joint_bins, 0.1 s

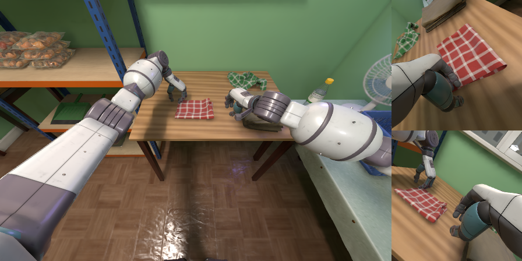R joints 75 58 -61 124 23 -57 58, 715 -169 917, 33 9 -94, 91 23 34, 22, tips 21 37 153, 29 79 154, 6 80 155. L joints 91 10 -39 36 62 -85 -75, 928 128 799, -1 21 -98, -4 98 21, 26, tips 21 -35 153, 30 -81 155, 6 -81 154. Torso joints 437. Base. Head 0 52. Camera 211 0 1384, 62 0 -78, 0 -100 0

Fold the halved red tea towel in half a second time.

128 128 128 128 128 128 128 49 128 128 128 128 128 128 128 128 128 129 129 129 131 128 126 130 103 128 131 128 128 124 127 128 125 128 128 128 128 128 128 128
